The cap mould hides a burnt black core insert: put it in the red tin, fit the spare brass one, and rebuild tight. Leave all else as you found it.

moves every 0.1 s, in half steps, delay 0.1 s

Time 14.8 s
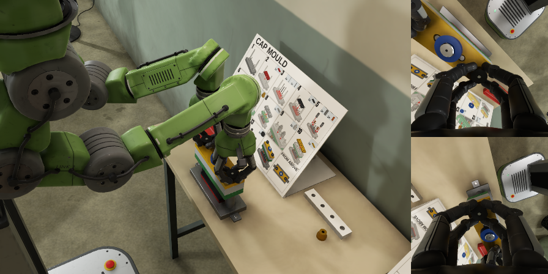C543 R518697420500600500407500464005t519489645i518510645m482508645r482491645e452646383 L503696451500600500401500516007t519511646i518488646m482487646r482511647e430659458

R498496500500410500500t499503499i501493497m501495498r501506498 L498496502500410500500t500499500i500502500m500502500r500499500
R498498500500458500500t500499500i500499500m500499500r500501500 L497498503500460500500t501500500i500501500m500501500r500499500
R498498500500490498500i500501500m500501500r500499500 L496498501i500499500m500499500r500501500
Rt500498500i500501500m500501500r500499500 Lt500501499i500498499m500498499r500501499
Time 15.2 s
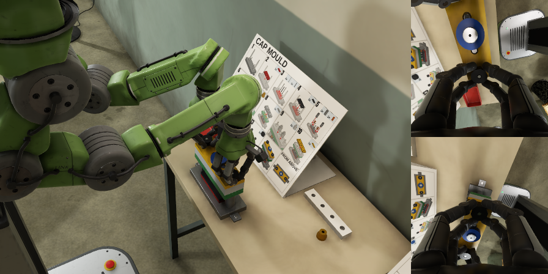C543 R518697420500600500429500430008t519488645i518512646m482510646r482490645e452645383 L503696451500600500403500475009t519511647i518487647m482487646r482512647e431661458

R498498500500528500500t500498500i500501500m500502500r500498500 L498498502500528500500t499503499i500498499m500498499r500502499
R498498500500574500500t500497500i500502500m500502500r500497500e507528503 L498498502500574500500t499504500i500497500m500497500r500503500
R498498500500606500500t500496500i500504500m500504500r500495500 L498498500500606500500t500507501i500494500m500494501r500507500
R498498500500616500500 L496500501500616500500t500507500i500495500m500496501r500506500
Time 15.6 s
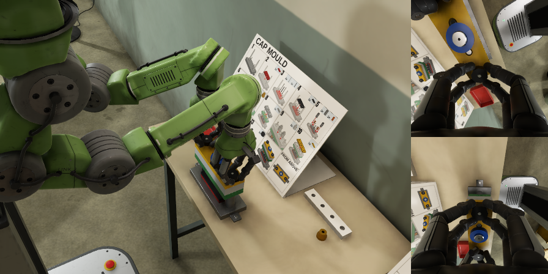C543 R519697420500600500405500470013t519485645i518514646m482513646r482487645e452649383 L503696451499600500402499522017t519516646i518483647m482483646r482516647e431659458

R496498501500618500500t500499500i500504499m500503499r500496499 L496500501500618500500t500504500i500497500r500504500
R496500501500616500500t500501500i500501500r500499500 L496500501500616500500
R498500500500616500500t499500500i500501500m500502500r500499500 L498498498500616500500m500499500
R498498500500618500500t499498501i500502501m500503501r500498501 L498498500500618500500t500499500
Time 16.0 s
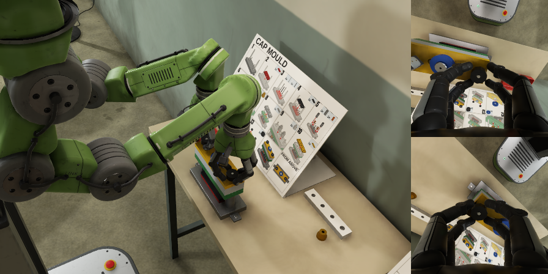C543 R518697420500600500417500556017t519484645i518517646m482515645r482484645e453655384 L503696451500600500456500590024t519520646i518480647m482481646r482519647e429656458

R498498500500616500500m500503501r500498501 L498500500500618500500
R498500500500616502500t500497501m500503501r500497501e505504503 L498498500500616500500
R498500500500618502500m500502501r500498501 L498498500500616500500
R498498500500618500500 L498498500500618500500
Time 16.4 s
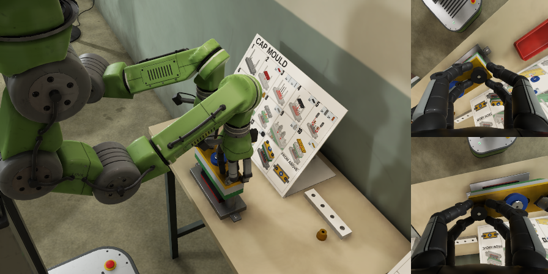C543 R519696420500600500492500600021t518481646i518518646m482519646r482481646e454657384 L503696451500600500542500591023t519519646i518480647m482480646r482519647e428652458

R496500499500616500500i500501500 L496500499500618500500
R498498500500616500500 L498498500500616498500
R498498500500616500500 L496500501500616500500
R498498500500618500500 L498498500500618500500
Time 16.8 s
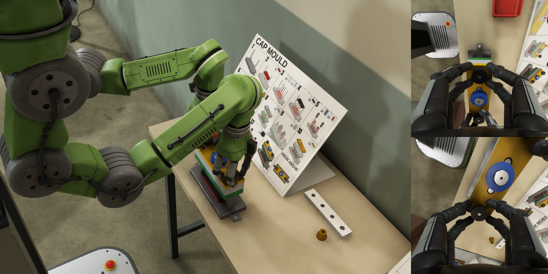C543 R518697420500600500573500569023t518481646i518519646m482519646r482481646e455661385 L503696451500600500597500523023t519519646i518480647m482480646r482519647e427648458

R498498500500616500500 L498498500500616500500
R498498498500616500500 L498498500500616500500
R496498499500616500500t500504500i500496500m500495500r500504500 L496498501500616498500t500496500i500505500m500504500r500495500
R496498501500618500500 L496498499500616500500
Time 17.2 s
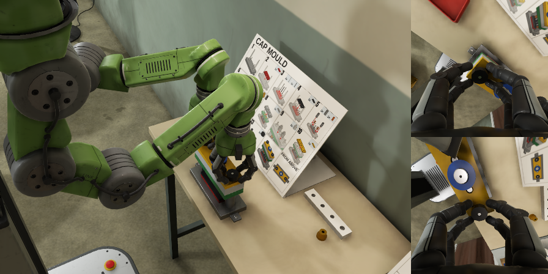C543 R519697420500600500599500487021t518481646i518519646m482518647r482481646e456662385 L503696451500600500579500439021t519518646i518481647m482481646r482519647e426645458

R498498500500590500500t500504500i500496500m500495500r500504500 L498498500500590500500t500496500i500505500m500504500r500495500
R498500500500542500500t500504500i500496500m500496500r500504500 L498498500500542500500t500496500i500505500m500504500r500496500
R498500500t500502499i500497499m500496498r500504499 Lt500496499i500507498m500506498r500493498
R498498500500498498500t500509496i500486494m500485493r500514494 Lt500487494i500519491m500519491r500480490
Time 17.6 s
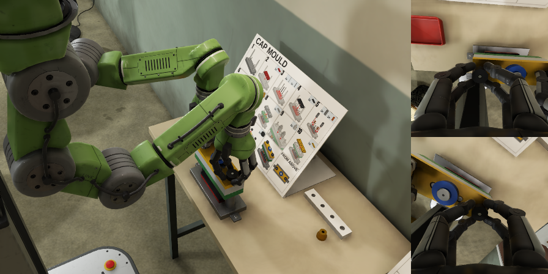C543 R519697420500600500585500448011t518486646i518514646m482514647r482486646e456662385 L503696451500600500548500412010t519514646i518487646m482486646r482514647e426643458

R496498501500472498500t500511495i500484492m500482491r500517492 L496500501500472500500t500487493i500519490m500520490r500479489
R496498501500426500500t500508497i500488495m500486494r500513494 L498498500500426498500t499490496i500515493m500514494r500483492
R496496501500394500500t500508496i500487494m500485493r500514493 L498496500500394498500r500485493
R496496501500384500500t500509496i500484493m500483492r500517492 L498496500500386500500t499491496i500515493m500514494r500483492
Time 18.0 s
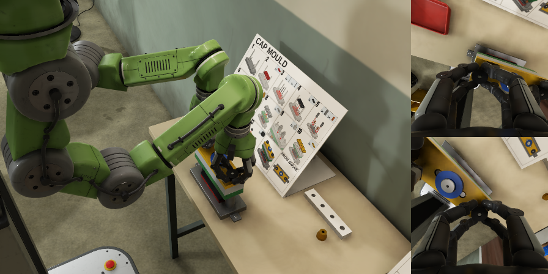C543 R519697420500600500600500494004t519490644i518510644m482510645r482489645e455660385 L503696451500600500583500445003t519510645i518491644m482491644r482510645e426646458

R498496500500384500500t499511494i500482491m500481490r500519490 L498496500500384500500t499490495i500517492m500516493r500481491
R498496500500384500500t499512494i500480490m500478489r500521489 L498496500500382500500t500489494i500517491m500517492r500481490
R496496501500384500500t499513494i500478489m500477488r500523488 L497496503500382500500t500491495i500516492m500515493r500483491
R496494501500382500500t499512494i500479489m500478488r500522488 L497496503500384500500
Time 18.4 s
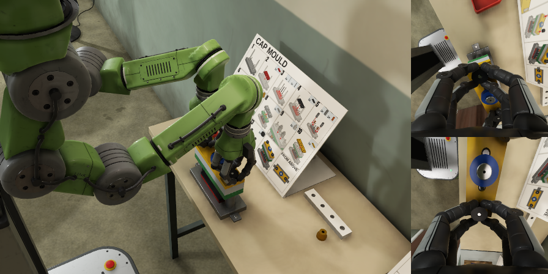C543 R519697420500600500568500573002t519492644i518509644m482509644r482490644e454657384 L503696451500600500595500530002t519509644i518491644m482491644r482510645e427649458

R496494501500382498500i500480489m500479489r500521489 L498496502502384500500t499492496i500514493m500513494r500484492
R496494501500384498500t499510495i500481490m500481490r500520490 L497496503502384500500
R496494501500384500500i500482491r500519491 L497496503500382498500
R498496500500384500500t499509495i500483491m500482491r500518491 L497496503500382500500
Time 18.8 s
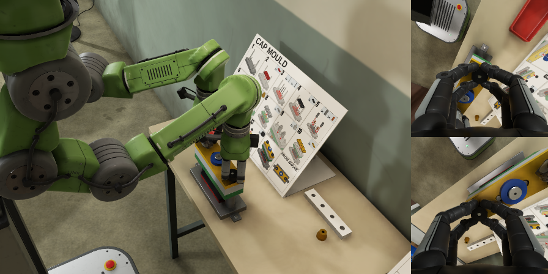C543 R519697420500600500485500599002t519491644i518509644m482509644r482490644e453653383 L503696451500600500537500593002t519509644i518491644m482491644r482510645e428654458

R498496500500382500500i500484492m500483491 L497496503500382500500
R498494500500382500500 L497496503500382500500
R498496500500384498500 L497496503500384500500
R498496500500384498500i500483491m500482491 L497496503500384500500
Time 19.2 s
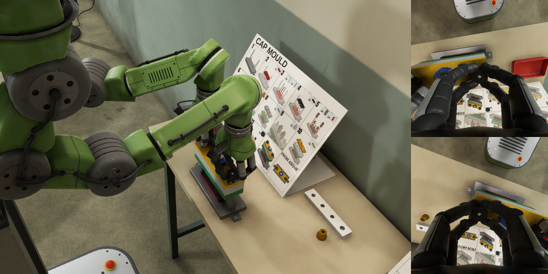C543 R519697420500600500414500550002t519491644i518509644m482509644r482490644e452649383 L503696451500600500451500587002t519509644i518491644m482491644r482509645e429657458

R498494500500382500500 L496496501500382500500
R498494500500382500500t499510495i500482491m500481490r500519490e502492502 L496496501500382500500
R498496500500382500500 L497496503500382500500
R498494500500384498500 L496496501500384500500
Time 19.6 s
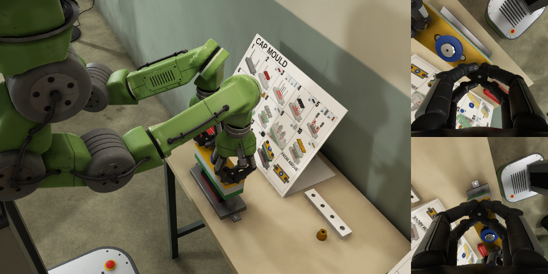C543 R518697420499600500407499464002t519491644i518509644m482509644r482490644e452646383 L503696451500600500401500515002t519509644i518491645m482491644r482509645e431661458

R498496502500410498500t499508496i500484492m500484492r500517492 L496496501500410500500t499494497i500513494m500512495r500486494
R498496502500458500500t499501499i500494497m500494497r500507497 L496496501500458500500t499500500i500504498m500503499r500495498
Rt499492502i500506501m500506501r500495501e504518501 Lt499508502i500494501m500494501r500506501e490464502
Rt499490503i500510502m500510502r500491502e502520502 Lt499510502i500490502m500490502r500510501
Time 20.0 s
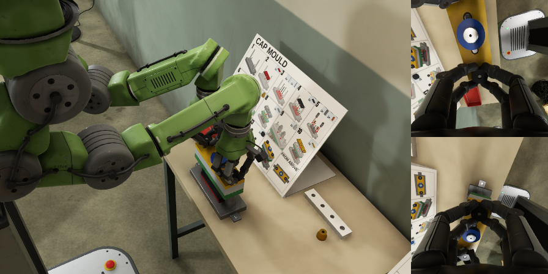C543 R519697420499600500429499430006t519489644i518511645m482511645r482489645e452645383 L503696451499600500403500475006t519512645i518489645m482489645r482511645e430658458

R496496501t500490503i500510502m500510502r500490502 Lt499510502i500489502m500490502r500510501
Ri500508502m500509502 Lt500505501i500491502m500491502r500507501
Rt500498500i500503501m500504501r500497501 Lt500501501i500497501m500497501r500502501
Ri500500501m500499500 L498500500t500499500i500501500m500501500
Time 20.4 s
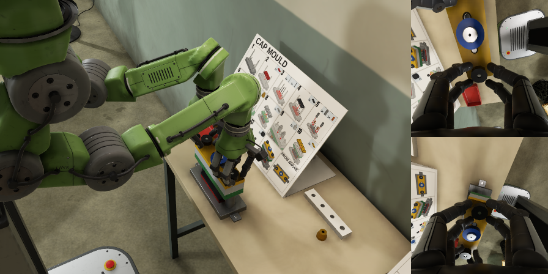C543 R519696420500600500429499430025t519480647i518521647m482521647r482480647e452646383 L503696451500600500403500475026t518521647i518479647m482479647r482520647e430657458

Rt500501500i500499500m500498500r500501500 Lm500502500r500499500
R498500498 L498502498
hold
hold
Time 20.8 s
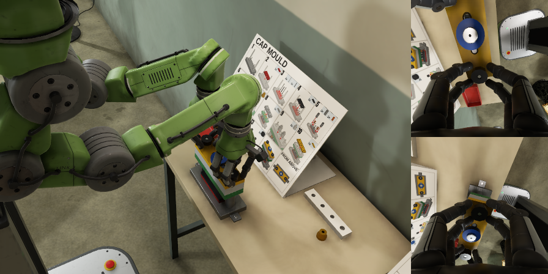C543 R519697420499600500428499430023t519481647i518520647m482519647r482480647e452646383 L503696451500600500403500475023t518520647i518480647m482481647r482520647e430657458

hold
R496498501500548500500 L498498500500548500500
R496498501500598500500 L498498500500598500500
R498498500500616498500 L496500501500616500500
R498498500500616498500 L496500501500616500500
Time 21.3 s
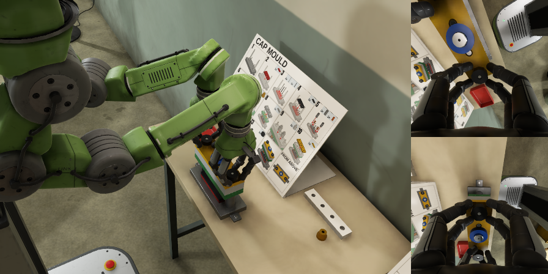C543 R518696420499600500404499471023t519481647i518520647m482519647r482480647e452649383 L503696451500600500403500522023t518520647i518480647m482481647r482520647e429655458

R498500500500616500500 L498498500500616500500
R498500500500618500500 L498498500500618500500e496476501
R498498500500616500500 L498498500500616500500
R498498500500618500500 L498498500500618500500
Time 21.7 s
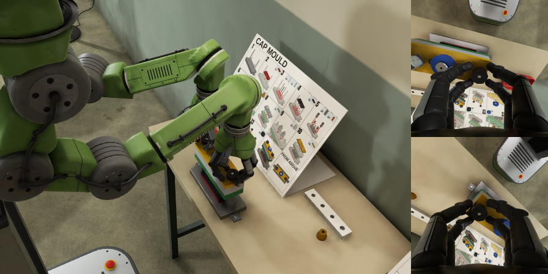C543 R518697420500600500417500556023t519481647i518520647m482519647r482480647e453654384 L503696451500600500456500590023t518519647i518481647m482481647r482520647e428651458

R498500498500618500500 L496500499500618500500
R498498500500618500500e504512501 L498498500500618500500e498494500
R498498500500616500500e502502502 L498498500500616500500
R498498500500616500500 L498500500500616500500
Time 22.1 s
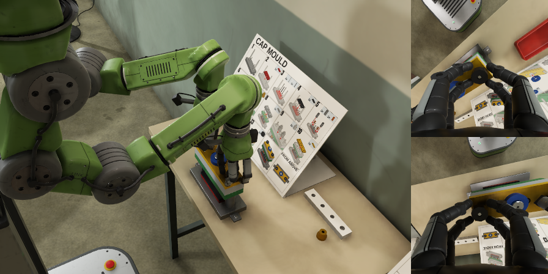C543 R519697420500600500492500600023t519481647i518520647m482519647r482481647e454657384 L503696451500600500543500590023t518520647i518481647m482481647r482520647e427648458

R498500500500616500500 L496500501500616500500
R498500500500618500500 L496498501500618500500
R498498500500616500500 L498498500500616500500
R498498498500616500500 L498500500500616500500
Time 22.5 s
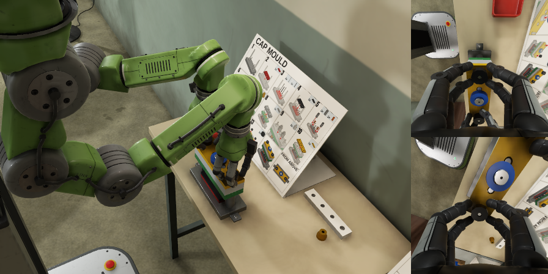C543 R519697420500600500572500569023t519481647i518520647m482519647r482481647e455661385 L503696451500600500597500524023t518519647i518481647m482481647r482520647e427644458

R498498498500618500500 L498498498500618500500
R498498500500618500500t500503500i500497500m500496500r500503500 L498498498500618498500t500497500i500503500m500503500r500497500
R496500501500616500500t500506500i500494500m500494500r500505500 L496498501500616498500t500495500i500505500m500506500r500495500
R496498501500608498500m500494500r500505500 L496498501500608500500t500495500i500505500r500495500
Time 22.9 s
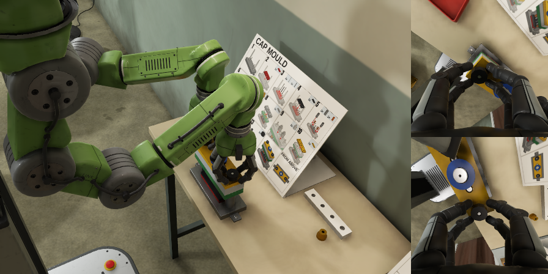C543 R519697420500600500599500486020t519482647i518519647m482518647r482482647e456662385 L503697451500600500579500439020t518518647i518482647m482482647r482518647e426641458

R496498501500566498500t500504500i500494500m500495500r500505500 L498498500500566500500t500495500i500505500m500505500r500495500
Rt500506498i500491497m500491497r500509497 L498498500500522500500t500494498i500509497m500509497r500491497
Rt500511495i500485493m500484493r500515493 Lt500489495i500517492m500517492r500484493
R498498500500490500500t500507496i500490495m500489495r500510495 L498498500500490500500t500493496i500511495m500511495r500489495
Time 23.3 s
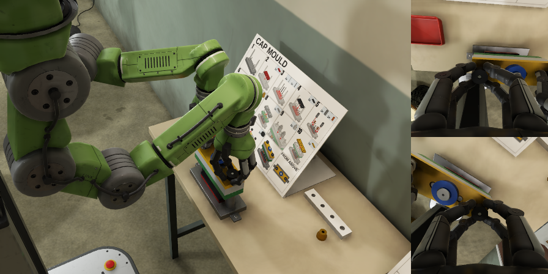C543 R519697420500600500586500448009t519488646i518513646m482512647r482488646e455662385 L503696451500600500548500412009t518513646i518488646m482488646r482513646e426640458

R498496500500452500500t500505498i500493497m500492497r500507497 L498498500500450498500t500495498i500507497m500507497r500493497
R498496500500410500500m500493497 L498496500500410498500i500507497m500507497r500493497
R498496500500390500500t499506498i500491496m500491496r500509497 L498496500500392500500t500494497i500510496m500510495r500490496
R496496501500386500500t499507497i500489495m500490495r500510496 L498496500500386500500t500491496i500512495m500512494r500488495
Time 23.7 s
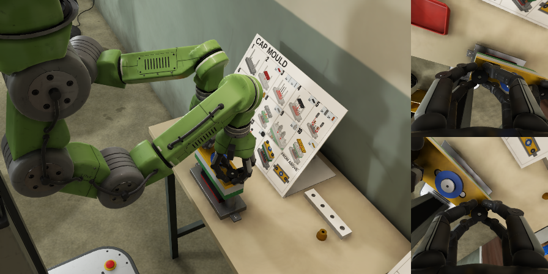C543 R519697420500600500600500492006t519489646i518512645m482510646r482489645e455660385 L503697451500600500582500443008t519512646i518488646m482489646r482512646e426643458

R498496500500386500500m500489495r500511496 L498496500500384500500t500490496i500514494m500514494r500486494
R498496500500386500500i500490496m500490496r500509496 L498496500500386500500t500490495i500516493m500515493r500485493
R496496501500386500500t499505498i500491497m500492497r500508497 L498496500500386500500t499488495i500517492m500517492r500483492
R496496501500386500500i500492497r500507497 L498496500500386500500t499489496m500516493r500485493
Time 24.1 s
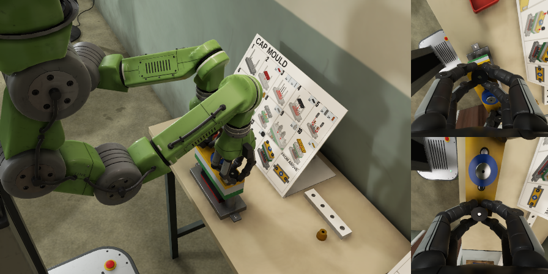C543 R519697420500600500570500571005t519490645i518511645m482510645r482490645e454656384 L503697451500600500596500527005t519511645i518489645m482490645r482510645e427647458

R496496501500386500500m500493497 L498496500500386500500t499490496i500516493
R496496499500386500500t499504499i500493498r500506498 L496496501500384500500t499491496i500515494m500514494r500487495
R496496499500386500500m500494498 L496496501500386500500t499492497i500513495m500512495r500489496
R496496501500384500500i500494498r500505499 L496496501500386500500t499493497i500511495m500510495r500491496
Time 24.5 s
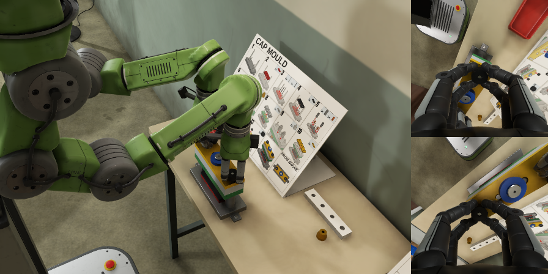C543 R519697420500600500491500600006t519490646i518512646m482510646r482490645e453652383 L503697451500600500542500591005t519510646i518489646m482490645r482510645e428651458

R496496501500386500500t499502499i500495498m500496498r500504499 L496498501500386500500t499494497i500509496m500509496r500492496
R498498498500386500500t499501499i500497499m500497499r500502499 L496498501500386500500t499496498i500507497m500507497r500494497
R498498498500386500500i500498499m500499499r500501499 L496498501500386500500i500506498m500506498r500495498
R496496499500386498500t499500500i500499500 L496498501500386500500
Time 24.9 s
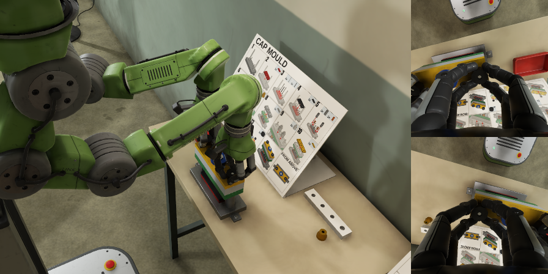C543 R519697420499600500417499556007t519489646i518512646m482511646r482489646e452648383 L503696451500600500457500590006t519511646i518489646m482490646r482511645e429655458

R496496501500386498500i500498499 L496498501500386500500t500495498i500508497m500508497r500494498
R498498500500386500500t500502499i500495498m500496499r500503499e502494502 L496498501500386500500
R498498498500386500500t500503499r500504499 L496498501500386500500
R498496498500386500500e504504501 L496498501500386500500e502494502
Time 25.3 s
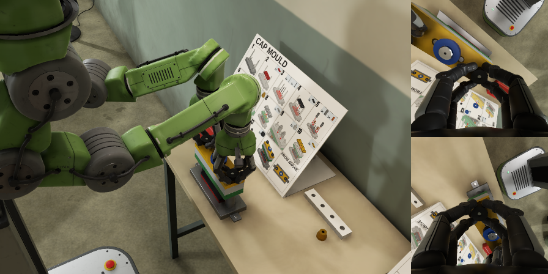C543 R519697420500600500404500473007t519489646i518512646m482511646r482489646e452646383 L503696451500600500403500525006t519511646i518488646m482489646r482511646e430659458

R498498500500386500500t499503499 L498498500500386500500
R498498500500394500500t499502499i500497499m500497499r500503499e502500502 L496498499500394500500t499497499i500506498m500505498r500496499
R498498498500434500500t500501500i500499500m500499500r500501500 L496498499500434500500t500499499i500502499m500502499r500498499e504504499
Rt500499500i500501500m500501500r500499500e502504502 Lt500501500i500499500m500499500r500501500
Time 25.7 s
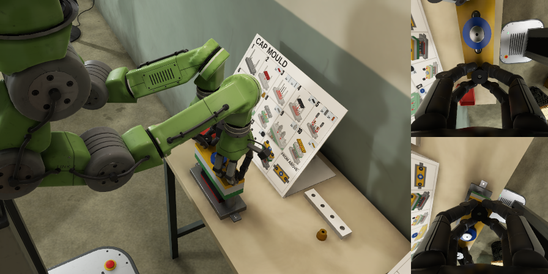C543 R519697420499600500452499413007t519489646i518512646m482510646r482489646e452646383 L503696451500600500414500448007t519511646i518488646m482489646r482511646e430659458

R498498500t500498500i500501500r500498500 Lt500501500i500499500m500499500r500501500
R498498500500510498500t500497500i500502500m500502500r500498500 L498498500500510500500t500502500i500498500m500498500r500502500
R498498500500548500500t500497500i500503500m500503500r500497500 L498498500500548500500t500503500i500498500m500498500r500503500
R498498498500590500500t500494500i500506500m500508500r500493500 L498498500500590500500t500506500i500495500m500494500r500506500
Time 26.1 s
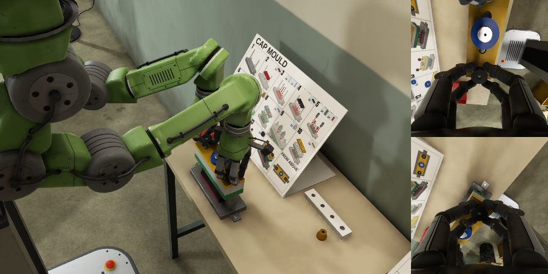C543 R518696420500600500448500414011t519487646i518514646m482512647r482487646e452647383 L503696451499600500412499452011t519513646i518486646m482487646r482513646e430658458

R498498500500608500500t499495500i500507500m500508499r500492500 L498498500500610500500i500495500m500493500r500506500
R498500500500612500500i500504500r500495500 L498500500500614500500m500493500
R498498500500616500500m500502500r500499500 L498498498500614500500i500498500m500497500e496480501
R496498501500616500500t500499500 L496498499500614500500
